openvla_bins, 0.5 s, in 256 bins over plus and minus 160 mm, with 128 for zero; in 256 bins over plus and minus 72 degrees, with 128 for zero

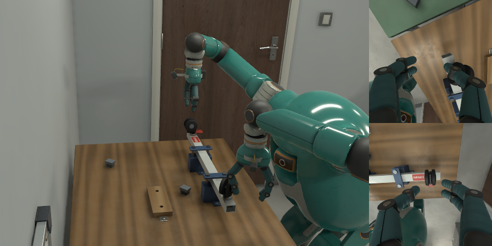R 27 -68 1591, -4 93 38, -20 -38 90, 43, tips 0 -31 145, 12 30 147, -12 29 146. L 180 191 1180, -5 92 39, -98 -12 18, 54, tips 0 36 146, 12 -36 147, -12 -36 147. Base. Camera 753, 5 -92 -38

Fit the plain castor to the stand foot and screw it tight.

128 128 128 128 128 128 87 128 128 128 128 128 128 128 128 128 86 131 115 127 146 136 115 128 128 127 128 128 128 128 128 128 128 128 128
